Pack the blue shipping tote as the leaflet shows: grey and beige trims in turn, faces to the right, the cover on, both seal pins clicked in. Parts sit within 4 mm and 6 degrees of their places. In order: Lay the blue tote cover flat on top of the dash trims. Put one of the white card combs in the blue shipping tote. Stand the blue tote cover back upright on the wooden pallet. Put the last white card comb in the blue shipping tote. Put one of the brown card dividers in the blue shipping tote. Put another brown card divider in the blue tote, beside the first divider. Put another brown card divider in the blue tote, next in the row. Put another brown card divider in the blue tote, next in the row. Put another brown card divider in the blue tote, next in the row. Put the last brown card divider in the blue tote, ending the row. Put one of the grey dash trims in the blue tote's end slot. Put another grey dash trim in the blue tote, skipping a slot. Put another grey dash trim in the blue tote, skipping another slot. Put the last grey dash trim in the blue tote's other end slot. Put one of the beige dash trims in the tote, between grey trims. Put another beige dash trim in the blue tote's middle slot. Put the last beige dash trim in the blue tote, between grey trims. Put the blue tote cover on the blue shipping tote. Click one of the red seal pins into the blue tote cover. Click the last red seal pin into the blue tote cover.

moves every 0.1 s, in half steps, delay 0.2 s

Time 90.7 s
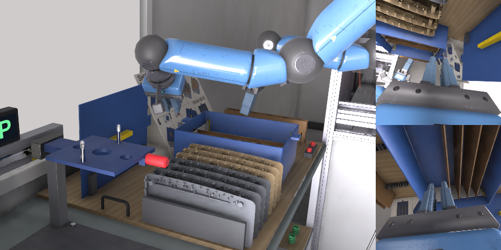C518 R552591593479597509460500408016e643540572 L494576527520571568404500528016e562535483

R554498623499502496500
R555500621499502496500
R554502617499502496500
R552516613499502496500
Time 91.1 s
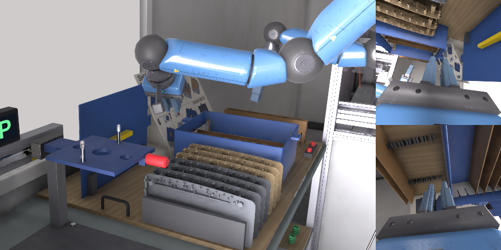C518 R564590620482598508459500409016e647540583 L493576527520571568404500528016e562535483

R548534606499502496500
R535562581
R522578551
R512568523
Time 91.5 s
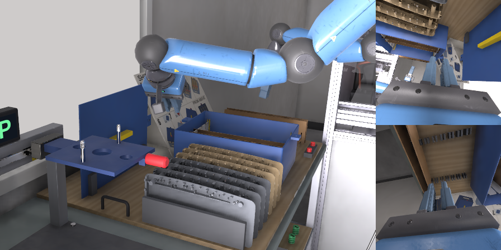C518 R574595644485599506458499409016e648537594 L494576527519571568404500528016e562535483

R503546507
R500522500
hold
hold
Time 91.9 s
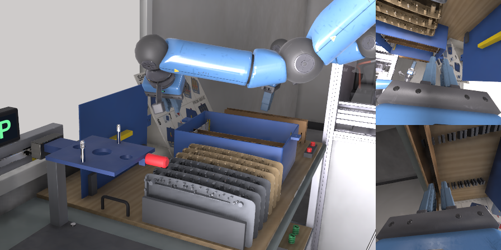C518 R577609649485599506458500409016e647535597 L493576527519571568404500528016e562535483

hold
R500516500
R500532500500500498500
R500536500
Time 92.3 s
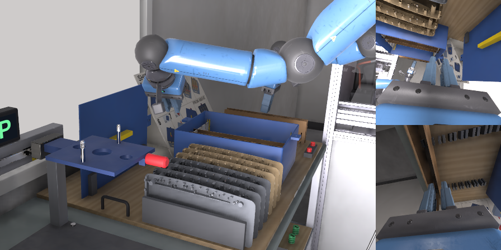C518 R577609649485599507458500409016e647535597 L494576527519571568404500528016e562535483

R500532498
R500520498
hold
R502500500
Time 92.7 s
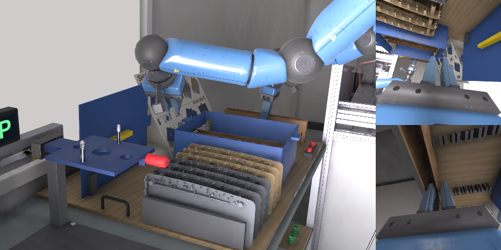C518 R577617649486599507458500409016e644532599 L493576527519571568404500528016e562535483

R502498500500500500484
hold
hold
hold
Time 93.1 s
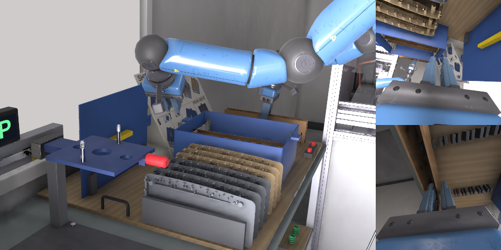C518 R577617649486599507458500409016e644532599 L494576527519571568404500528016e562535483

hold
hold
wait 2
R500484500
R500462500
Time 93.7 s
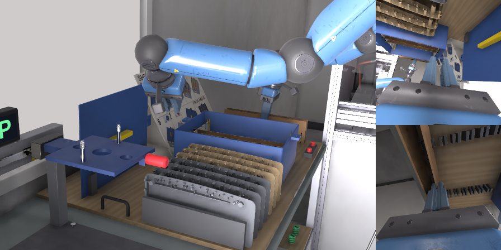C518 R577617649486599507458500409002e644532599 L494576527519571568404500528016e562535483

R498430498
R496402491
R489388473
R477390450
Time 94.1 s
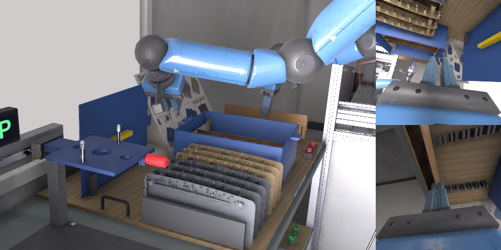C518 R576606649486599507458500409002e648536595 L493576527520571568404500528016e562535483

R463412423498498500500
R453438401
R448466385
R447486381500498500500
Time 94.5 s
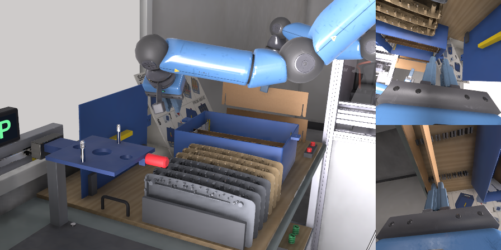C518 R570584636485599507458500409002e645538588 L494576527519571568404500528016e562535483

R445494381
R447496381498498500500
R449496388
R455496401500498500500
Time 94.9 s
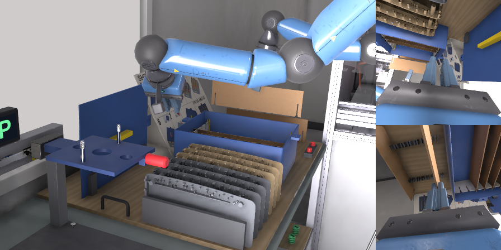C518 R558581609486599507459500409002e640537578 L493576527520571568404500528016e562535483

R466496428
R481498455
R492500480
R499498496
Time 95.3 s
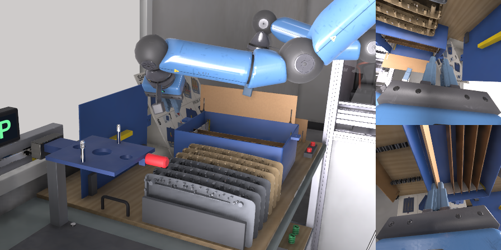C518 R550581590486599507460501408002e635535571 L493576527520571568404500528016e562535483

hold
hold
R502512500
R502526500
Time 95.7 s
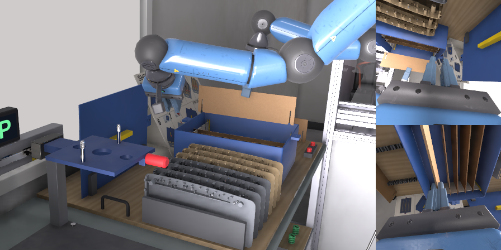C518 R549581589486599506460500408002e635535571 L494576527519571568404500528016e562535483

R502540500
R502548500
R502554500
R502558500
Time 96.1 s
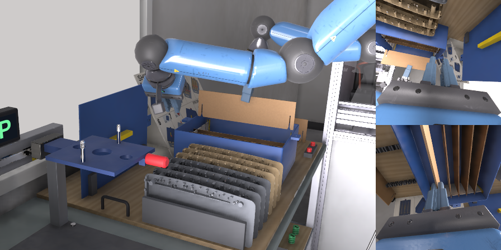C518 R549588589486599507460500408002e636536571 L493576527519571568404500528016e562535483

R500564498
R500568498
R500568500
R500566500
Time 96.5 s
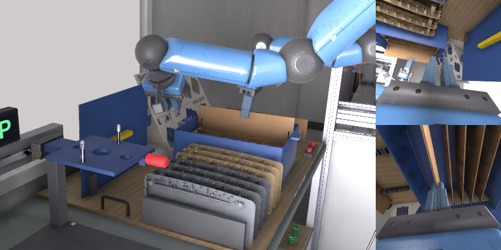C518 R549601589486599506460500408002e636535571 L494576527519571568404500528016e562535483

R500552500
R502534500
R500516500
hold
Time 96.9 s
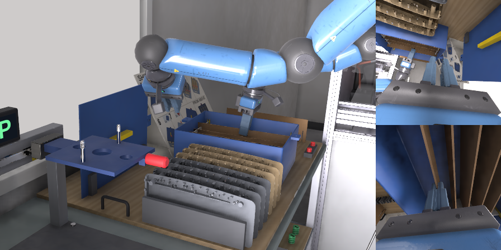C518 R549615589486599506460500408002e633533571 L493576527519571568404500528016e562535483

hold
R502498500500498500514
hold
hold
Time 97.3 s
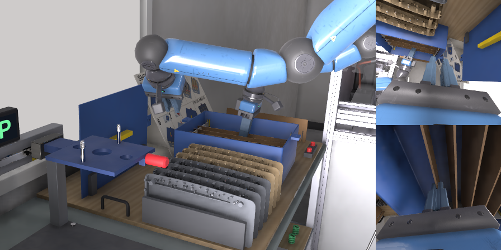C518 R549616589486599507460500408002e632532571 L494576527519571568404500528016e562535483

hold
R500500498
hold
hold
